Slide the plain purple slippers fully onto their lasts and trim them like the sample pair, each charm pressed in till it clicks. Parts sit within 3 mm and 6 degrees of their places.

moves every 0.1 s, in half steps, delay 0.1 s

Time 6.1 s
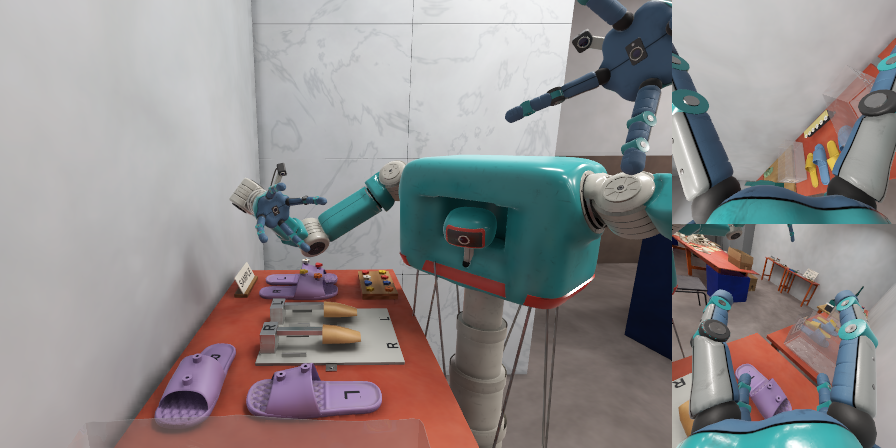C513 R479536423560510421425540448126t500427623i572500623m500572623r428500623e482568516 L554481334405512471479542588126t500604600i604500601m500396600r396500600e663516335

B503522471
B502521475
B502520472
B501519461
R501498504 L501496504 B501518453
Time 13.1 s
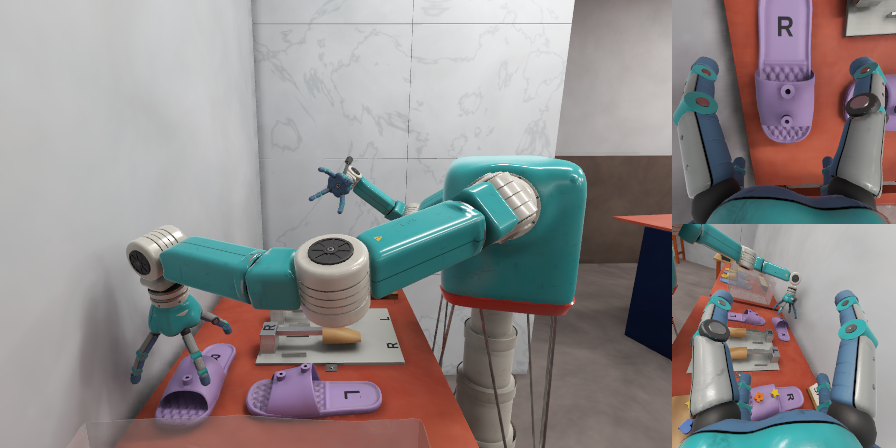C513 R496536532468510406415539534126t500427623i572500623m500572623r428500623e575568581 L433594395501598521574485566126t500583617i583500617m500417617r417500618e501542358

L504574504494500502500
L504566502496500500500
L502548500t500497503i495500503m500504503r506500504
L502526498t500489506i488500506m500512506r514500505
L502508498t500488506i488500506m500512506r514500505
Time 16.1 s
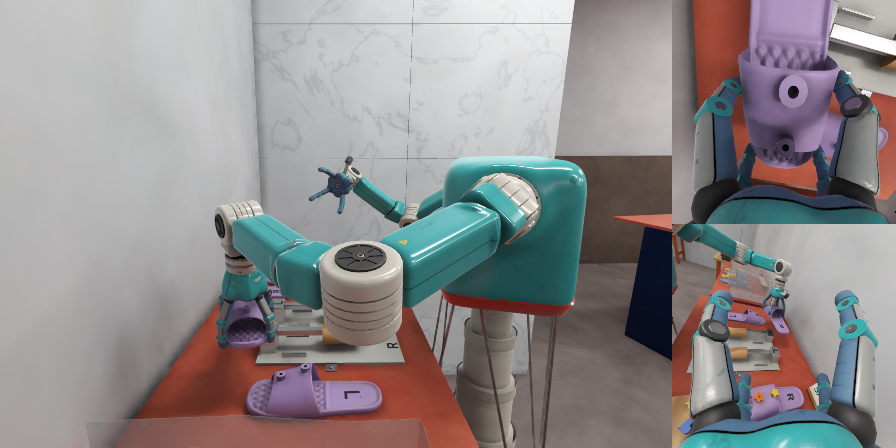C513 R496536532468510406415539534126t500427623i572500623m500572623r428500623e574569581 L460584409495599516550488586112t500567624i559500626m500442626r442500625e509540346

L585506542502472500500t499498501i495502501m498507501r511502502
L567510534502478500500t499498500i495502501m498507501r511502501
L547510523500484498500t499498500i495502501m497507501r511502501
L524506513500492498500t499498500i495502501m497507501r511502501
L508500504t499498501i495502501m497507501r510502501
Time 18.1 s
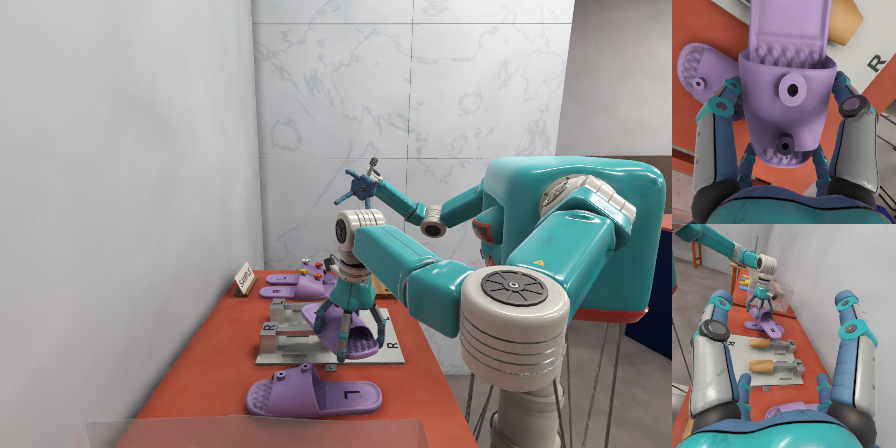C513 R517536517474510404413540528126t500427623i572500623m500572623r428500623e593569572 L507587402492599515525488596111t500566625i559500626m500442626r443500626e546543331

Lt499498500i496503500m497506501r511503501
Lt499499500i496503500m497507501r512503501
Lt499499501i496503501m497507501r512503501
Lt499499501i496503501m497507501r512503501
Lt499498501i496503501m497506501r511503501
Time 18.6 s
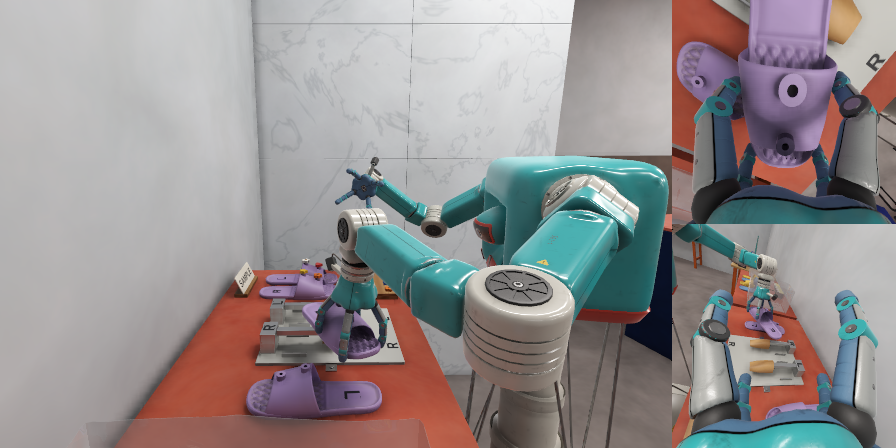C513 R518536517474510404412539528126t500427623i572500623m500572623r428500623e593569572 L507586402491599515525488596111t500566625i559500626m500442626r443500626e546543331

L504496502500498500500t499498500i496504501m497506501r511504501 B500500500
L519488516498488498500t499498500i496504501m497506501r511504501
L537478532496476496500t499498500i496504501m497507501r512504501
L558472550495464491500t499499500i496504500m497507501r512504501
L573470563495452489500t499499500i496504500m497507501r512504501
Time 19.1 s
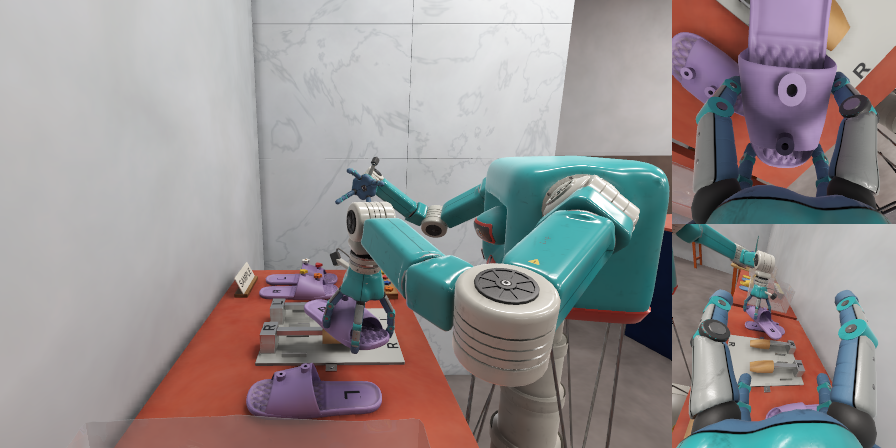C513 R518536517474510404412539528126t500427623i572500623m500572623r428500623e593569572 L511584406492599513516489598110t500565625i560500626m500442626r443500626e544543333

L582476568493446489500t499499500i496504500m497507501r512504501e450494562
L588484566493446489500t499499501i496504501m497506501r512504501e448476567
L592492565493446489500t499499501i496504501m497506501r512504501e449472572
L595502561493446487500t499498501i496504501m497506501r511504501e455482578
L595510555493448487500t499498500i496504501m497506501r511504501e460486581
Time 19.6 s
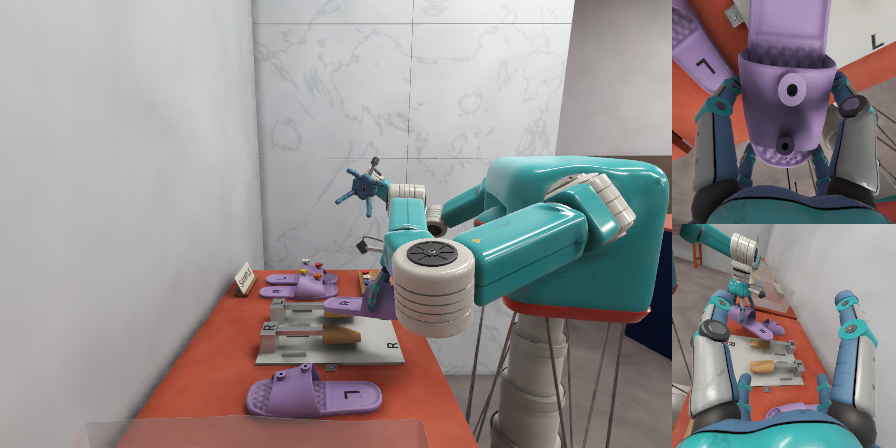C513 R518536517474510404412539528126t500427623i572500623m500572623r428500623e593568572 L536580425498600503464497593110t500566625i560500626m500442626r443500626e530541350

L598516551493448489500t499498500i496504501m497506501r511504501e470508590
L596524549495450489500t499499500i496504501m497507501r512504501e483534593
L590534544495454491500t499499500i496504500m497507501r512504501e488532583
L564556530496468496500t499499500i496504500m497506501r512504501e495524554
L529570517498482500500t499499500i496504500m497506501r512504501
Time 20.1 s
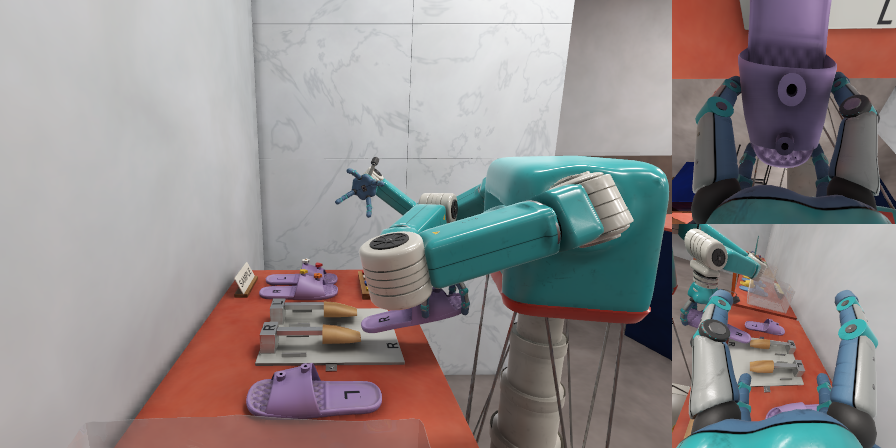C513 R518536517474510404412539528126t500427623i572500623m500572623r428500623e593569572 L561588438507600498428506569110t500565625i560500626m500442626r443500626e523544374

L495568506501492510500t499499501i496504501m497506501r512504501
L472558499502498520500t499499501i496504501m497506501r512504501
L456544500500500524500t499499501i496504501m497506501r511504501
L448534499500498522500t499499500i495504501m497506501r511504501
L440522498501500516500t499499500i495504501m497506501r511504501
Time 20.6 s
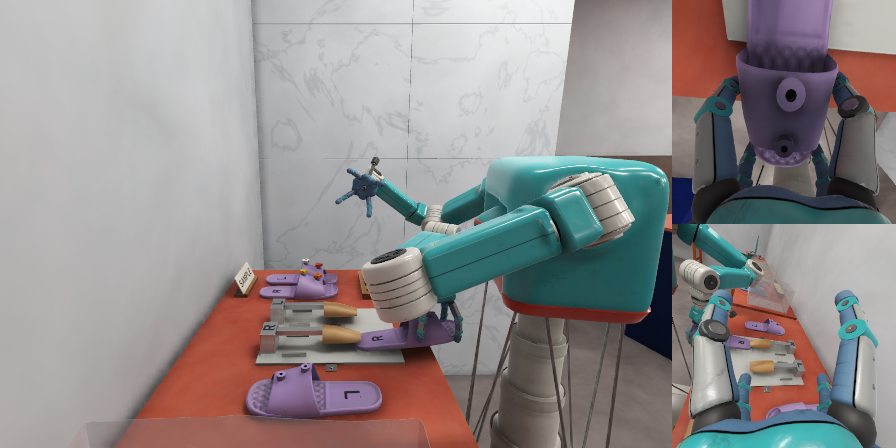C513 R518536517474510404412539528126t500427623i572500623m500572623r428500623e593569572 L555604439493600498424496565110t500565625i560500626m500442626r443500626e525551376

L436512498499500508500t499499500i495504501m497506501r511504501
L434506500500500504500t499499500i496504501m497506501r511504501
L434502500502500504500t499499500i496504501m497506501r511504501
L442500499t499499500i495504501m497506501r511504501
L452500500500500502500t499499500i495504501m497506501r511504501
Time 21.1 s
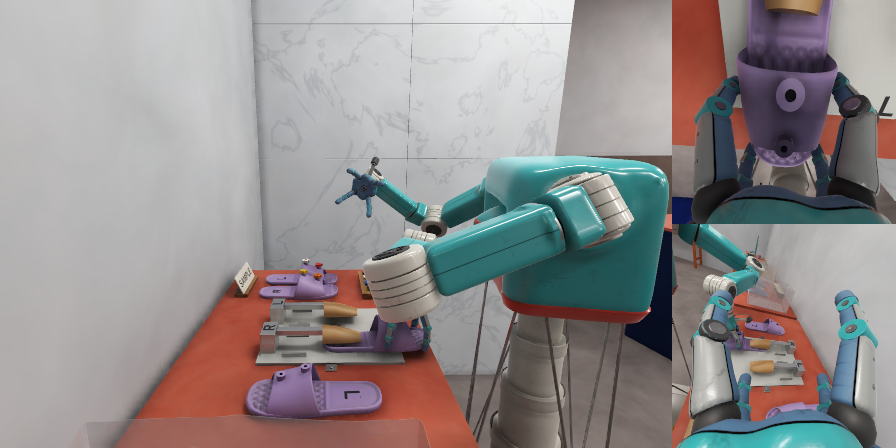C513 R518536517474510404412539528126t500427623i572500623m500572623r428500623e593569572 L539608439486599498424491565110t500565625i560500626m500442626r443500626e525548371

L474500500t499499501i495504501m497506501r511504501
Lt499499501i495504501m497506501r511504501
Lt499499501i495504501m497506501r511504501
L502496500t499499500i495504501m497506501r511504501
L498498500t499499500i496504501m497506501r511504501
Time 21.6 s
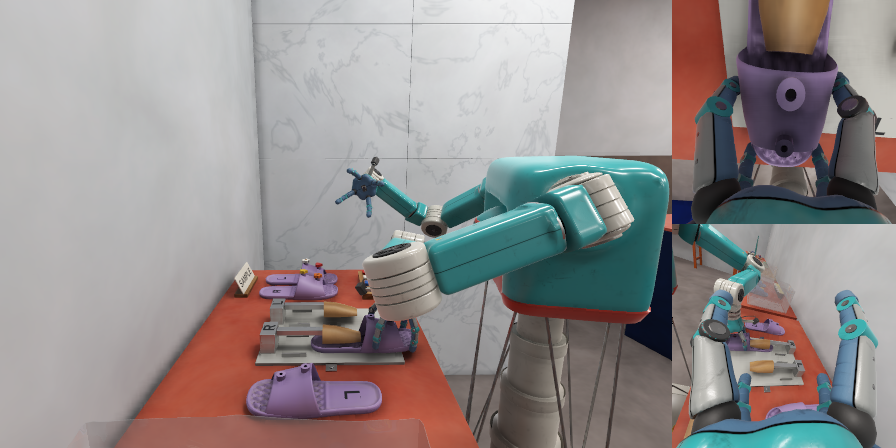C513 R518536517474510404412539528126t500427623i572500623m500572623r428500623e593569572 L532608439485599498424490565110t500565625i560500626m500442627r443500626e525546370

L478498500500498502500t499499500i496504501m497506501r511504501
L458500500t499499500i495504501m497506501r511504501
L442500501500498502500t499499500i495504501m497506501r511504501
L438500500t499499500i495505500m497506500r512504501e496484496
L448500499502500502500t499499500i495505500m497506500r512504501
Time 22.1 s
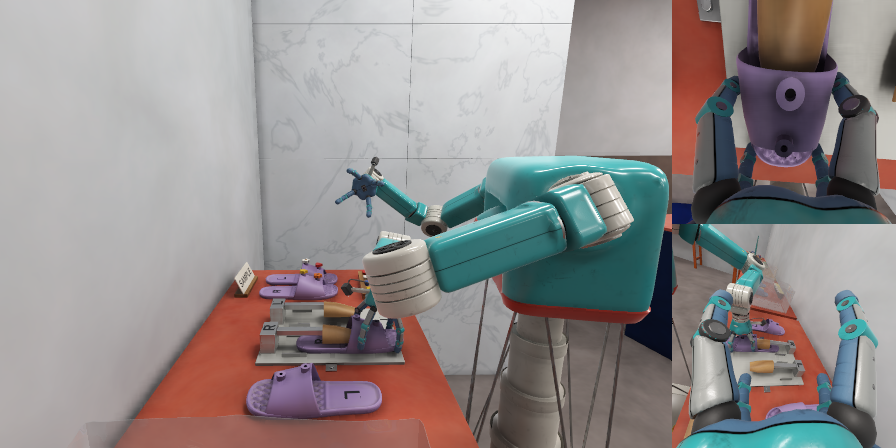C513 R518536517474510404412539528126t500427623i572500623m500572623r428500623e593569572 L522608439484599497423489563109t500565625i560500626m500442627r443500626e525545369

L462498498t499499500i495505500m497506500r512505501
L474498498t499499500i496505501m497505501r512505501
L478498500t499499500i496505501m497505501r511505501
Lt499499500i495505501m497506501r511505501
L498498500t499499500i495505501m497506501r511505501
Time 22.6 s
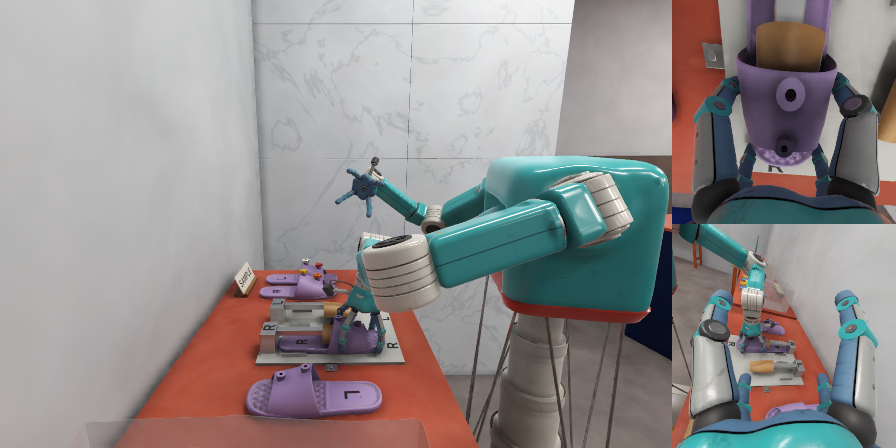C513 R518536517474510404412539528126t500427623i572500623m500572623r428500623e593568572 L513609439483599498424488563109t500565625i560500626m500442626r444500626e524543369

Lt499499501i495505501m497506501r511505501
Lt499499501i495505501m497506501r511505501
Lt499499501i495505501m497506501r511505501
Lt499499500i495505501m497505501r511505501
Lt499499500i495505501m497505501r511505501
Lt499499500i495505501m497505501r511505501
Lt499499500i495505501m497506501r511505501
Lt499499500i495505501m497506501r511505501
Lt499499500i495505501m497506501r511505501
Lt499499500i495505501m497505500r511505501
L502500500t500500501i497502500m499503500r506502500
Lt500500501i499500500m500500501r500500501
Lt500501500i502500500m500499501r498500500
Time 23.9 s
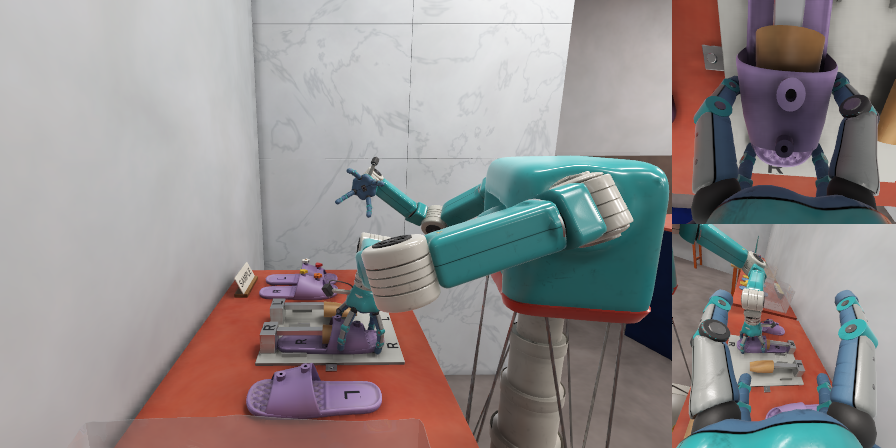C513 R518536517474510404412539528126t500427623i572500623m500572623r428500623e593568572 L513609439483599498424488564110t500565625i560500626m500442626r443500626e524543369

Lt500503500i503500501m500497501r497500501
L502500498500500500500t500504499i504500500m500496500r497500500
Lt500510498i510500498m500488497r490500499
Lt500510496i512500496m500479492r486500496
Lt500507496i511500496m500477489r486500495
Li507500497m500489495r488500495
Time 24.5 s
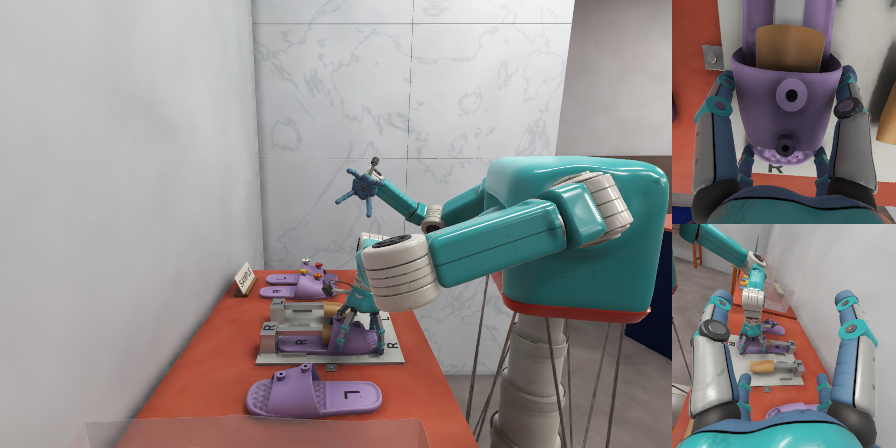C513 R518536517474510404412539528126t500427623i572500623m500572623r428500623e593568572 L513609439483599498424489564126t500575623i569500625m500432625r433500625e524543369

L502496500i504500498m500498499r494500497
Li503500498
hold
hold
hold
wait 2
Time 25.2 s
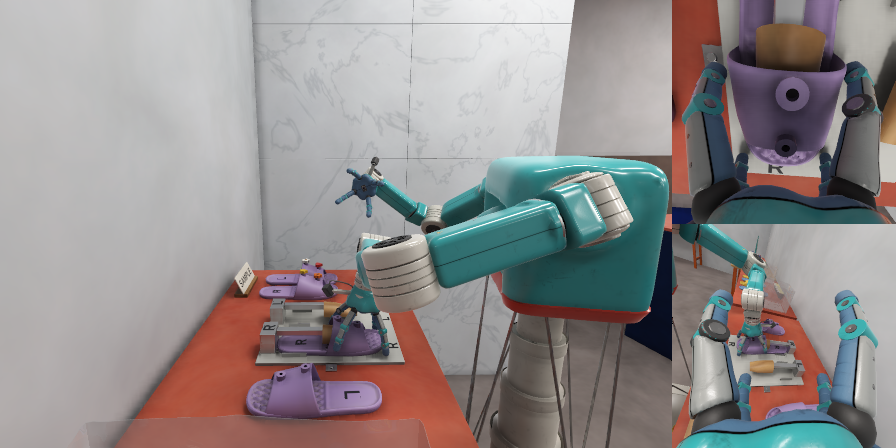C513 R518536517474510404412539528126t500427623i572500623m500572623r428500623e593568572 L513609439483599498424488564126t500578620i577500621m500422621r423500621e524543369

L502474500t500505496i506500496m500495496r494500496
L500448498t500505497
L496426498500506504500i505500497r495500497
L492416497499510508500
L490428499501512510500
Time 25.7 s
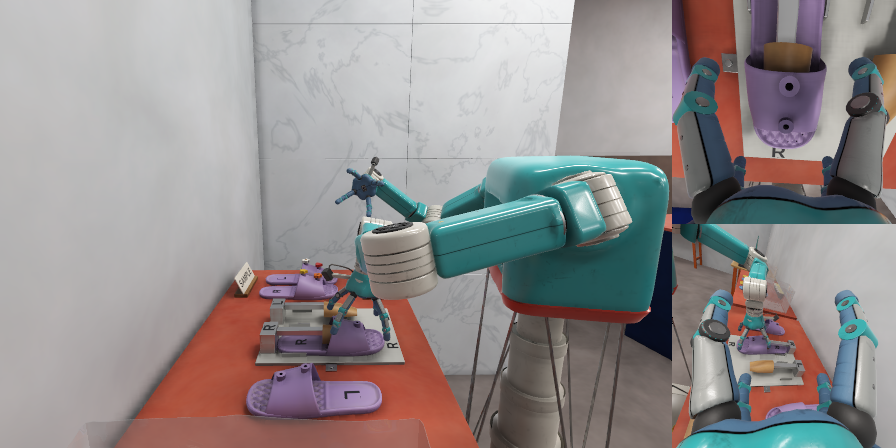C513 R518536517474510404412539528126t500427623i572500623m500572623r428500623e593568572 L512597439481598498426487566126t500583617i583500617m500418617r417500617e523538368

L490450499501512510500
L494474497499508506500
hold
L500498500
hold
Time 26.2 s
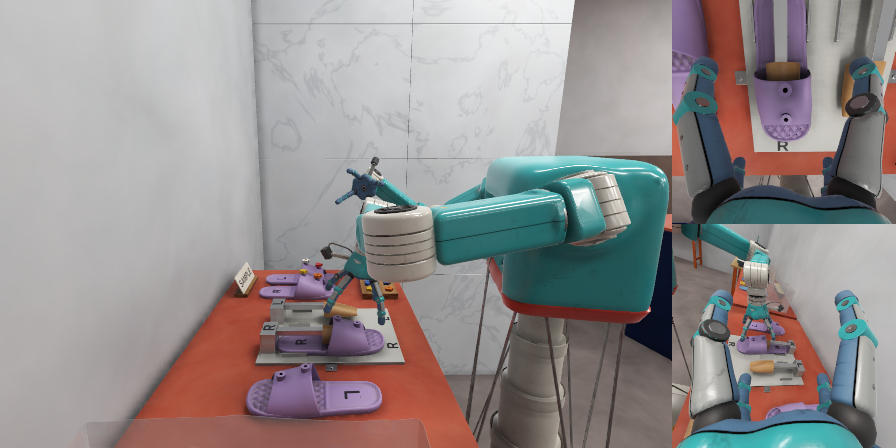C513 R518536517474510404412539528126t500427623i572500623m500572623r428500623e593568572 L510589439476597500431483571126t500583617i583500617m500417617r417500617e523531366

L502502500
L498522500501498494500
L494546501501496490500
L494564501501496490500
L498572502499496494500
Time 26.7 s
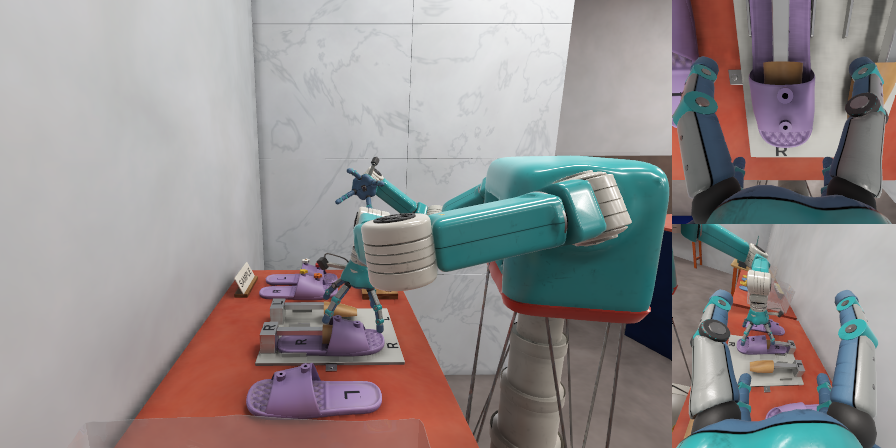C513 R518536517474510404412539528126t500427623i572500623m500572623r428500623e593568572 L509596439480598500429486569126t500583617i583500617m500417617r417500617e523534367

L500564500
L500548500t500492504i495500503m500502502r506500503
L502526500502500500500t500485506i488500506m500510506r514500506
L502508500i488500506m500510506
Li489500504m500511505r510500504
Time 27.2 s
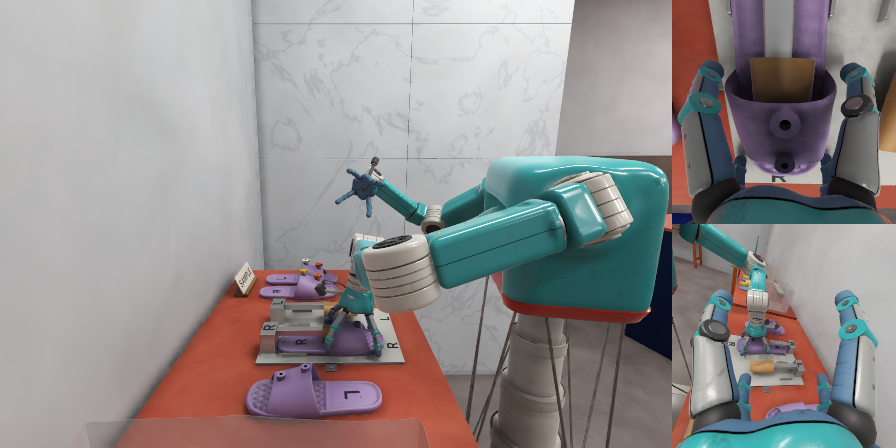C513 R518536517474510404412539528126t500427623i572500623m500572623r428500623e593568572 L508609439483598499428488568126t500576621i579500619m500419618r422500619e524543368

Li503500499m500511503r504500502
Lt500508498m500504501
Lt500509497i494500503r505500502
Lt500503499i485500505m500508503r511500504
Lt500495502i479500506m500515504r518500505
Lt500490504i476500506m500519505r522500505
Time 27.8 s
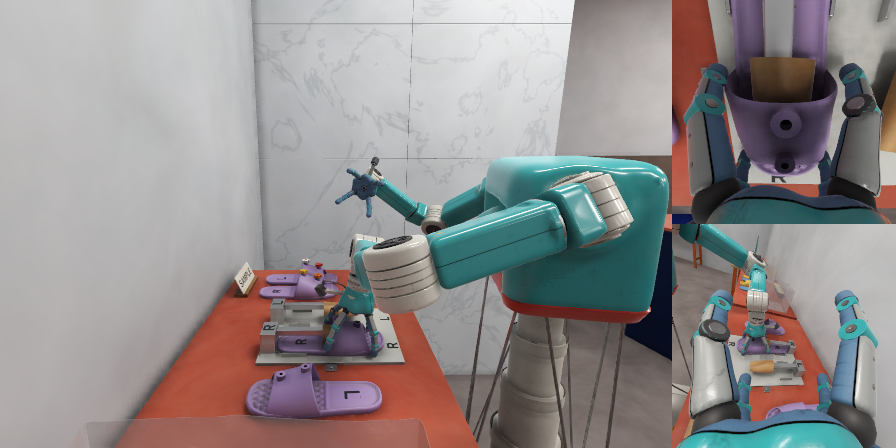C513 R518536517474510404412539528126t500427623i572500623m500572623r428500623e593568572 L508609439483598500428488568126t500576621i575500622m500430623r427500622e524543368

Lm500518504
hold
Lt500496501
hold
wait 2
L498500500t500497501i484500504m500513503r516500504
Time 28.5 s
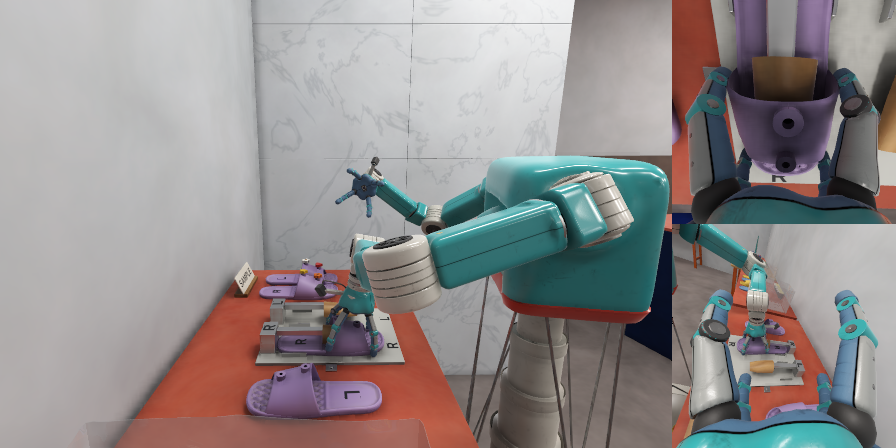C513 R518536517474510404412539528126t500427623i572500623m500572623r428500623e593568572 L509609439483598499428488568125t500570623i572500623m500432624r428500622e524543368

Lt500499500i495500502m500504501r505500502
Lt500501500i501500500m500499500r499500500
Lt500502500i502500500m500498500r498500500
Lt500504499i503500499m500497499r498500499
L500498500t500504498i504500498m500497499r497500499
Lt500505498i504500498m500494497r496500498
Lm500493497r497500499
Lt500502499i501500500m500495498r499500500
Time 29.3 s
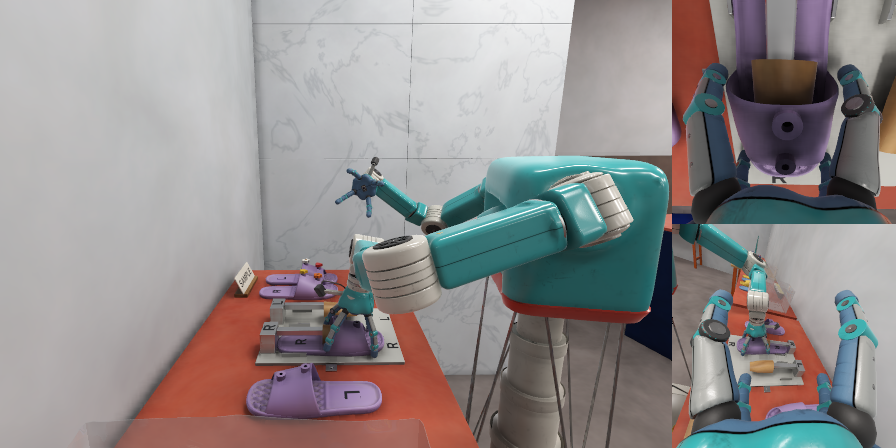C513 R518536517474510404412539528126t500427623i572500623m500572623r428500623e593568572 L508610439483598499428488568126t500575622i577500621m500427622r423500621e524543368

Lm500498499
Lr501500500
hold
hold
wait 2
L502474500t500506497i505500497m500494497r494500497
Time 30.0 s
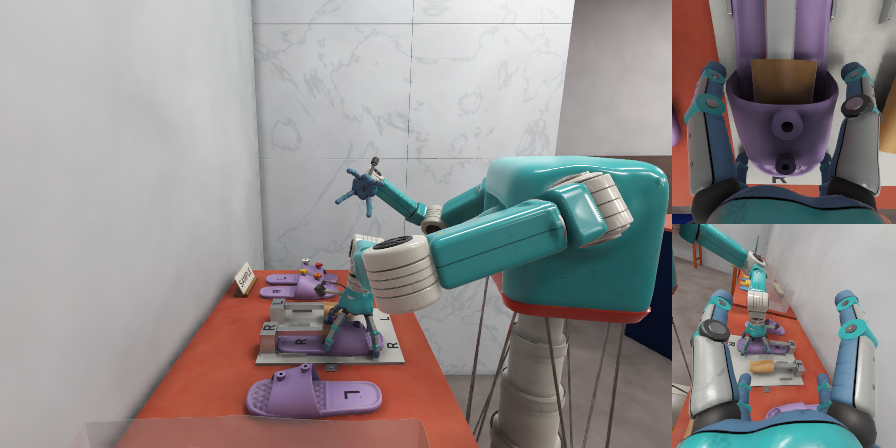C513 R518536517474510404412539528126t500427623i572500623m500572623r428500623e593568572 L508610439482598499428488568126t500577621i578500621m500423620r423500620e524543368

L502450500
L504426500500502504500t500505497i504500497m500495497r495500497e492456495
L508416499499504506500i502500498e492450495
L510426499499504508500e494458495
L510448497499504508500
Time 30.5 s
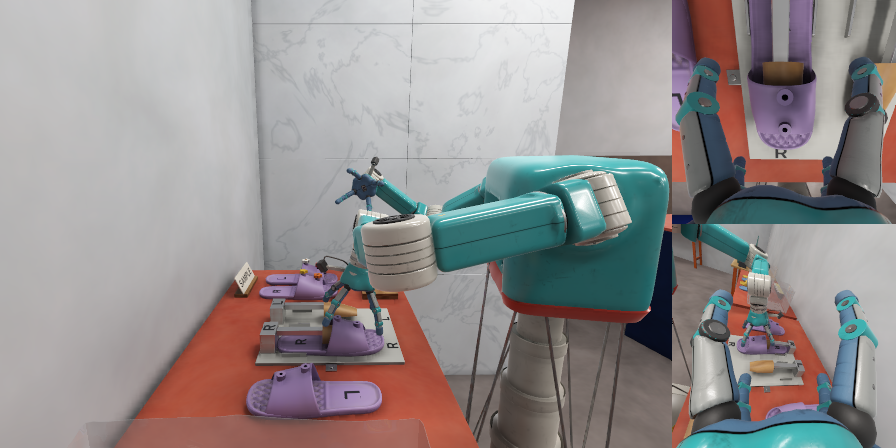C513 R518536517474510404412539528126t500427623i572500623m500572623r428500623e593568572 L509596439480598500429486569126t500583618i582500618m500417617r417500617e523535367

L506472499499502506500
L502490500
hold
hold
L498522500500498496500
L494546501501496490500
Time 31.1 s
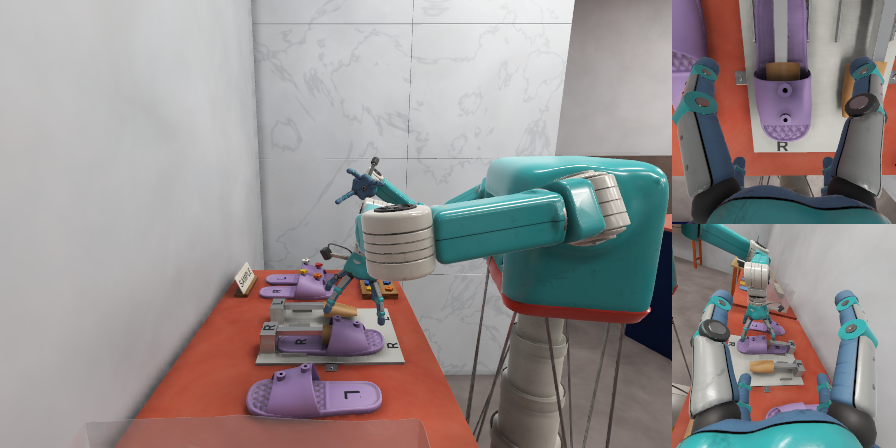C513 R518536517474510404412539528126t500427623i572500623m500572623r428500623e593569572 L510589439476597500431483571126t500583617i583500617m500417617r417500617e523531366

L494564501501496490500
L496572500501498494500
L498564500500500496500
L500548500t500494504i496500503m500505503r505500503
L502528500t500486506i488500506m500512506r513500506
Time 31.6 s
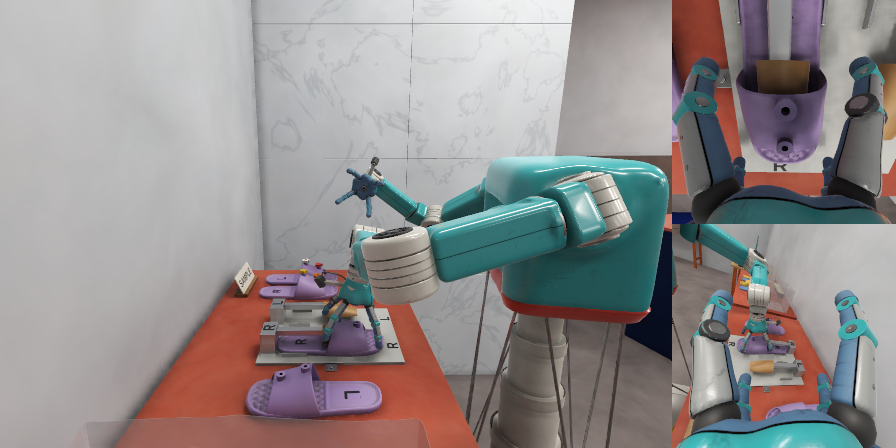C513 R518536517474510404412539528126t500427623i572500623m500572623r428500623e593569572 L508606439483599500429488569126t500583617i583500617m500417617r417500617e524540368

L502508500m500512506
Lt500490503i488500504m500511504r511500504
Lt500501500i502500499m500503502r501500501
Lt500505499m500506501
Lt500504500m500501500
Lt500499500i503500499
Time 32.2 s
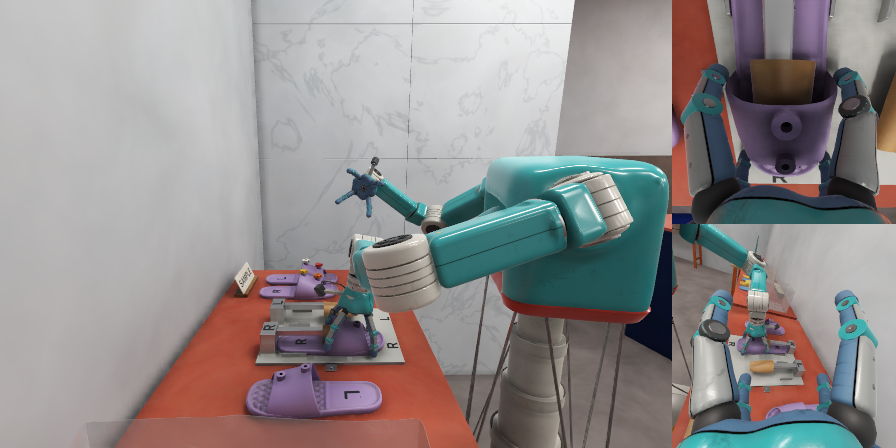C513 R518536517474510404412539528126t500427623i572500623m500572623r428500623e593568572 L508609439483599500429488569126t500571623i575500621m500429623r426500622e524543368

Lt500495501m500499500r498500499
Lt500494500
Lt500495500
hold
Lt500497500
Lt500498501i493500503m500507502r505500502
Lt500494502i487500505m500515504r512500504
Lt500490503i481500506m500520504r517500505
Lt500489503i485500505
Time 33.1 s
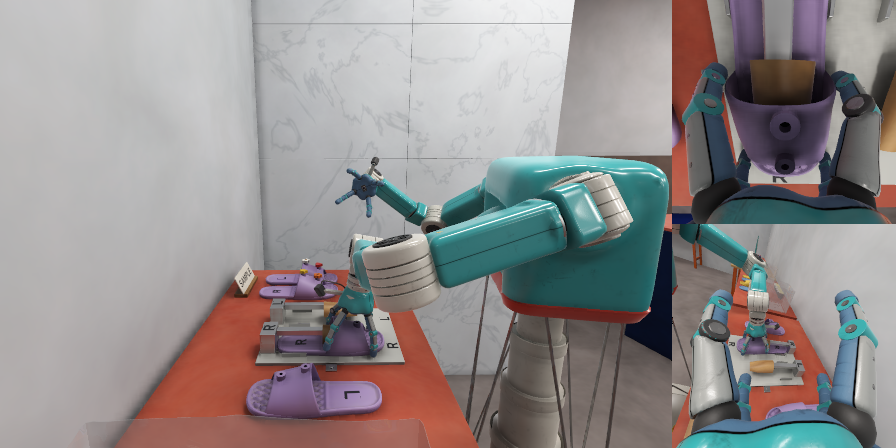C513 R518536517474510404412539528126t500427623i572500623m500572623r428500623e593569572 L508609439483599500429488569124t500567623i577500621m500430623r425500622e524543368

Lr513500504
Li489500504m500515503
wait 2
Li491501503r511501503
L498500498500502500500t500495501i494501502m500510502r508501502
Lt500499501i499500501m500503501r502500501
Lt500502500i502500500m500498500r498500500
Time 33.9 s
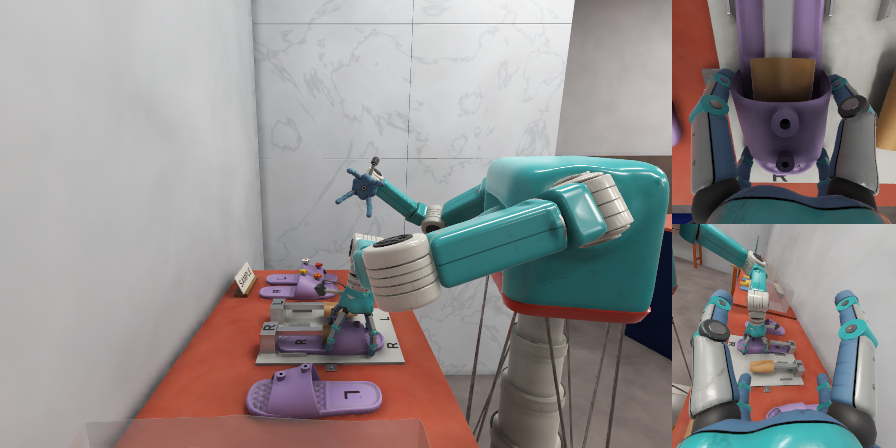C513 R518536517474510404412539528126t500427623i572500623m500572623r428500623e593569572 L508609439483599500429488569112t500562625i569500624m500436625r432500624e524542368

Lt500504500i503500499m500497500r497500500
Lt500504500i504500498m500496500r496500499
Lt500505499i505500497m500495499r496500498
Lt500509497i507500497m500490497r494500497
Lt500509496i505500498m500489495
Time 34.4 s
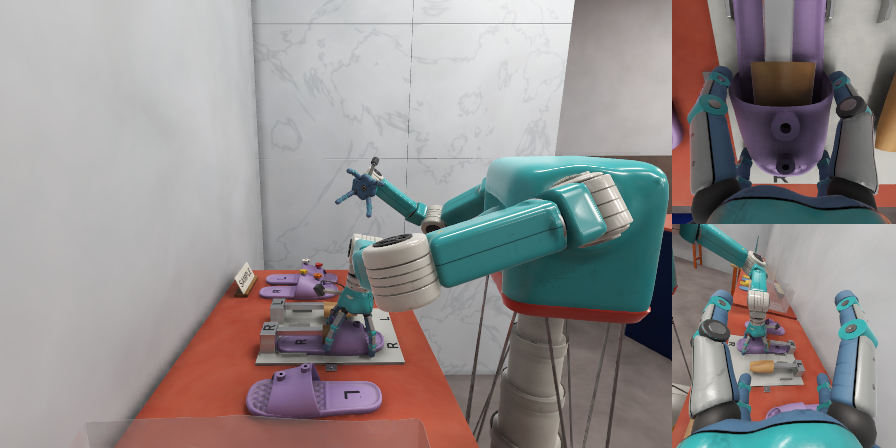C513 R518536517474510404412539528126t500427623i572500623m500572623r428500623e593569572 L508609439483599500429488570122t500567625i573500622m500432624r427500623e524542368

Lt500508496i502500499m500489494r497500498
Lm500496498
hold
Lm500502501
Lt500501500
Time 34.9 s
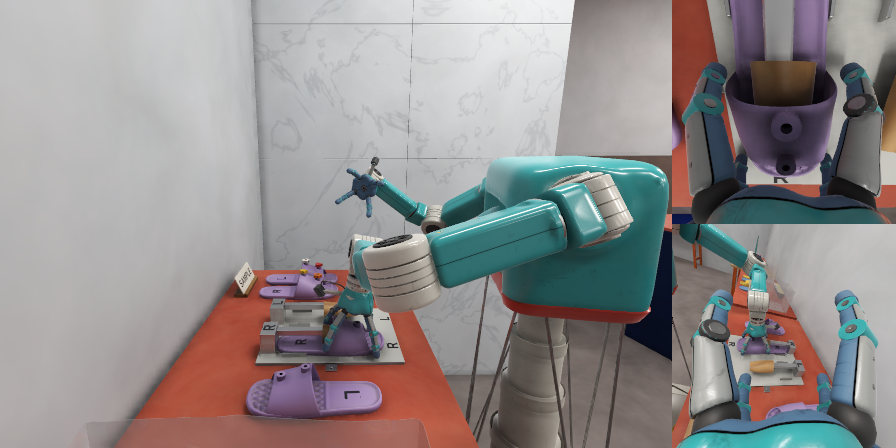C513 R518536517474510404412539528126t500427623i572500623m500572623r428500623e593569572 L508610439483599500429488570126t500576621i577500621m500421620r423500620e524543368

hold
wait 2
L502474500t500505496i506500496m500494496r495500497
L502448500
L504426500500502504500i505500497m500495497
L508416499499502508500t500502499
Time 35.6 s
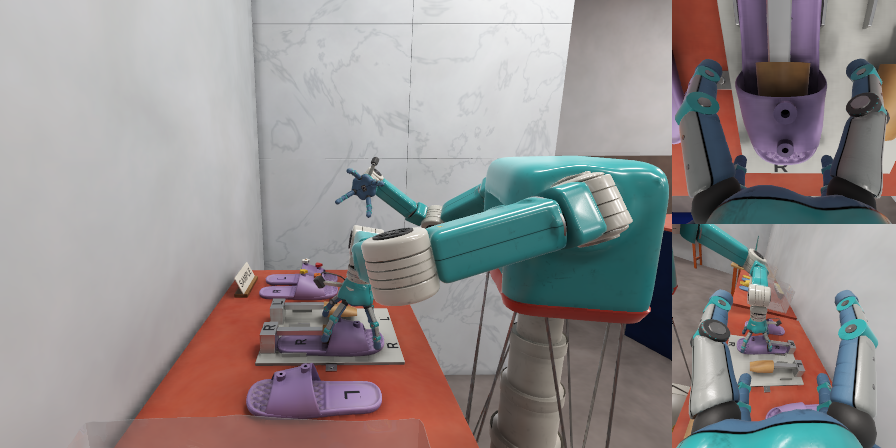C513 R518536517474510404412539528126t500427623i572500623m500572623r428500623e593569572 L508604439483599500429488570126t500581618i581500618m500419618r420500618e524540367

L510426499499502510500
L510446499499502508500r499500500
L508470499499500506500
hold
L502498500500500500500
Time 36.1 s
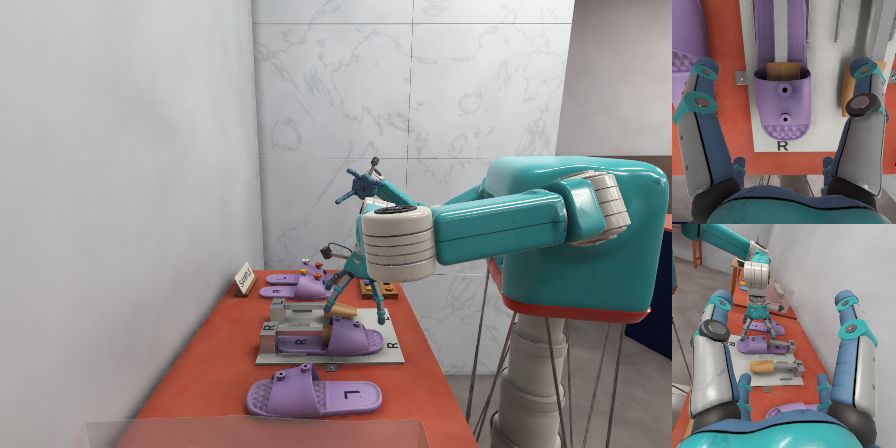C513 R518536517474510404412539528126t500427623i572500623m500572623r428500623e593569572 L510588439476597500431483571126t500583617i583500617m500417617r417500617e523531366

hold
L500498498502498500500
L495494491506484501500
L488488481514466501500
L477490470522442502500e514502457
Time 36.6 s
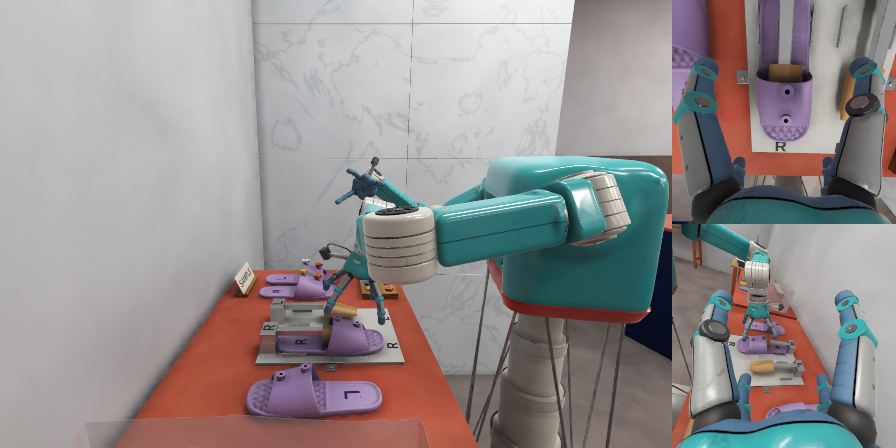C513 R518536517474510404412539528126t500427623i572500623m500572623r428500623e593569572 L509588438476597501426481564126t500583617i583500617m500417617r417500617e523532365

L471494461528424501500e519506450
L468496457530418501500e521508452
L466498455528416499500
L466496455529414495500
L466496455527412492500
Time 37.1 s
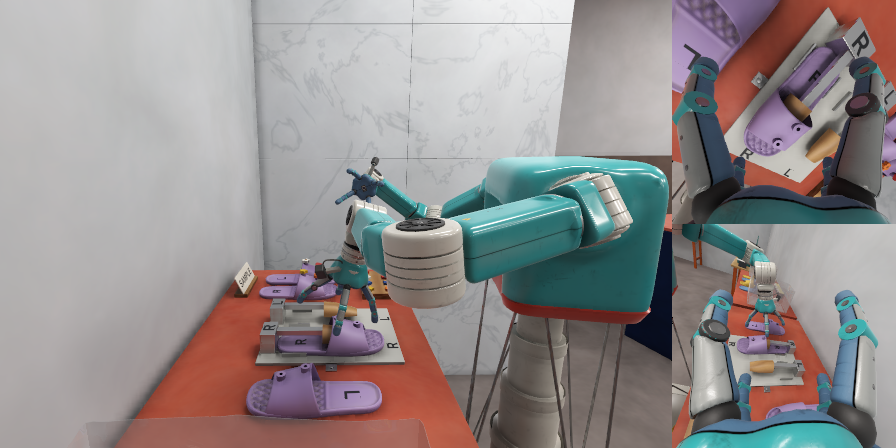C513 R518536517474510404412540528126t500427623i572500623m500572623r428500623e593569572 L501587428473596507404472501126t500583617i583500617m500417617r417500617e528533353

L464496455525412490500
L464496455521412488500
L464496456518412484500
L464496456516412481500
L464496456514412479500
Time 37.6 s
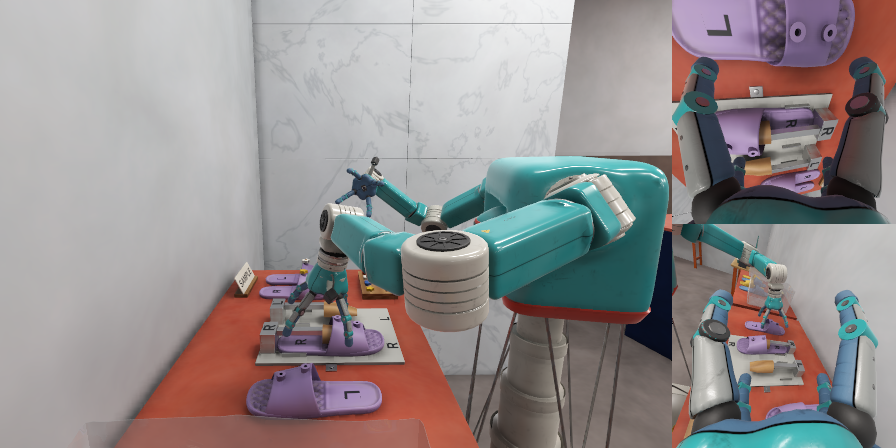C513 R518536517474510404412539528126t500427623i572500623m500572623r428500623e593569572 L490587414479597506441492420126t500583617i583500617m500417617r417500617e532536345

L466496457510414475500
L466496457505414472500
L464494458501414472500
L464496458497414472500
L466496459493416469500
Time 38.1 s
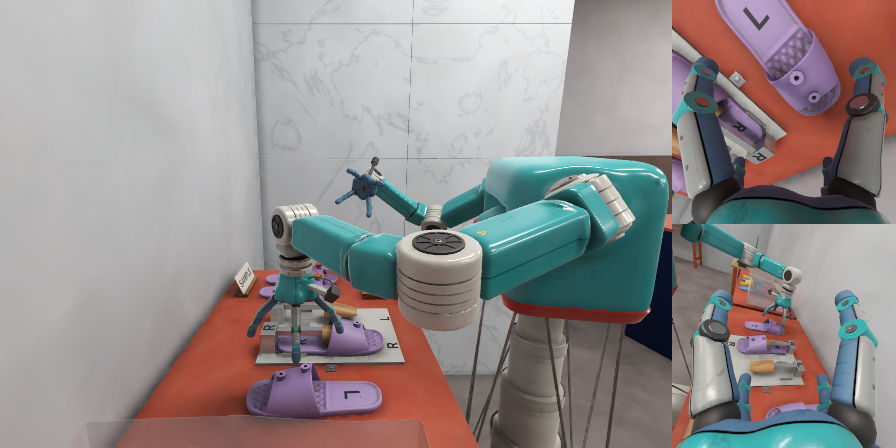C513 R518536517474510404412539528126t500427623i572500623m500572623r428500623e593569572 L481587402500600502519502402126t500583617i583500617m500417617r417500617e531537348

L467498461491418469500
L469502463488424473500
L478518472490448481500
L489530485493474489500
L497520494496490496500
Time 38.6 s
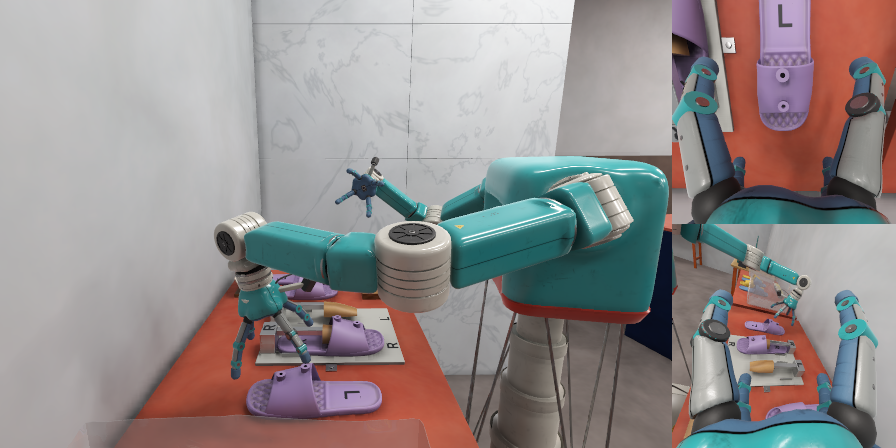C513 R518536517474510404412539528126t500427623i572500623m500572623r428500623e593569572 L474590393523597501572484432126t500583617i583500617m500417617r417500617e526537358

L500504498
hold
hold
L510510503502502504500e511540495
L520524504501504506500e524584496
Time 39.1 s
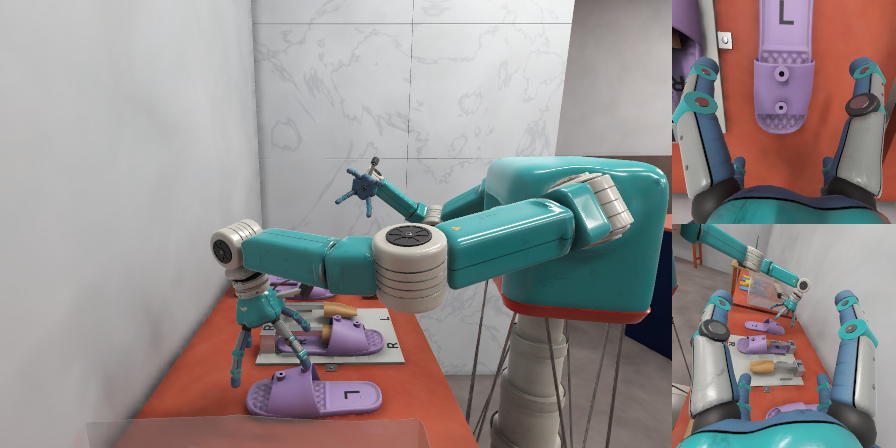C513 R518536517474510404412539528126t500427623i572500623m500572623r428500623e593569572 L473591393524597501573483434126t500583617i583500617m500417617r417500617e525538360

L526540498499504508500e533594495
L526550498499502510500e535578491
L520554500499502508500
L512554501
L506546501
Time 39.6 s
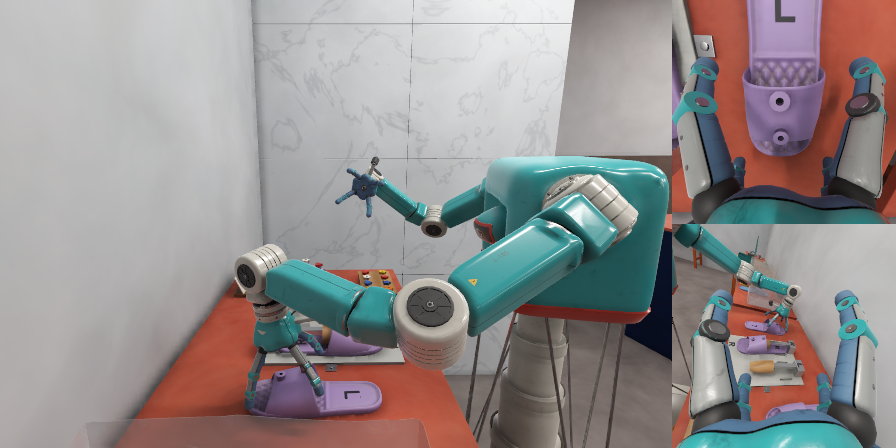C513 R518536517474510404412539528126t500427623i572500623m500572623r428500623e593569572 L479605394517599501572488432126t500583617i583500617m500417617r417500617e533557358

L502534500t500497502i497500502m500504502r505500503
L502518500t500488506i488500506m500512506r513500506
L502506500i488500506m500512506r514500506
Lt500490504i489500504m500510504r512500503
Lt500494501i491500502m500509502r510500501
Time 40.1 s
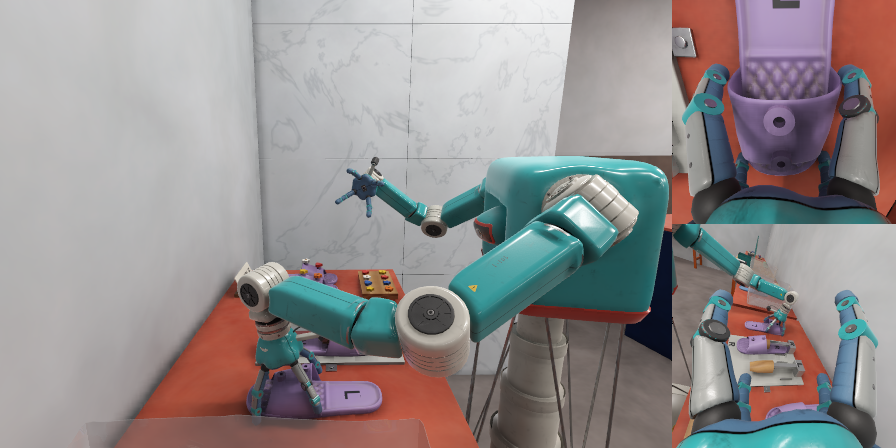C513 R518536517474510404412539528126t500427623i572500623m500572623r428500623e593569572 L479612394517599500572488432126t500574622i575500621m500425621r426500622e534560359

Lt500507497i497500501m500503501r506500500
Lt500505498i495500502m500506502r504500501
Lt500499501i489500503m500511504r509500503
Lt500492503i482500504m500519505r517500504
Lt500491504i482500504m500520505r518500504
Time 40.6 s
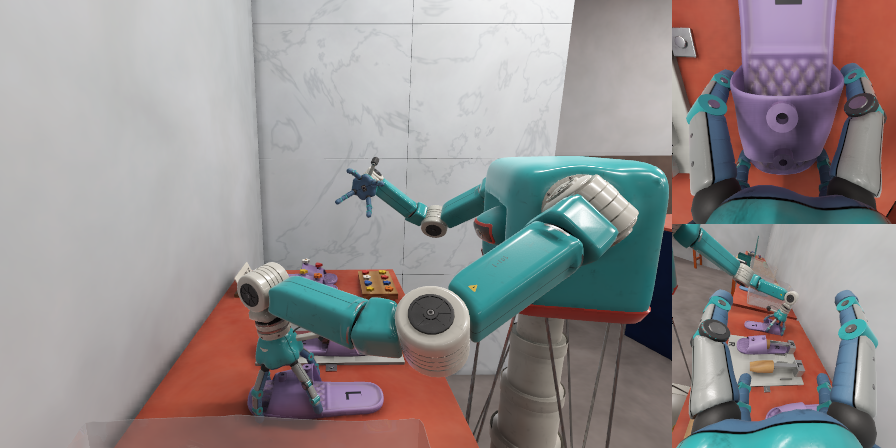C513 R518536517474510404412539528126t500427623i572500623m500572623r428500623e593569572 L479612394517599501572488432126t500575621i567500624m500430623r433500623e534560359

Lt500492503i485500503r518500504
Lr517500503
Lm500516503
Li489500502
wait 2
L502486498m499513502
L502470500m499513502
L500452500m499512502
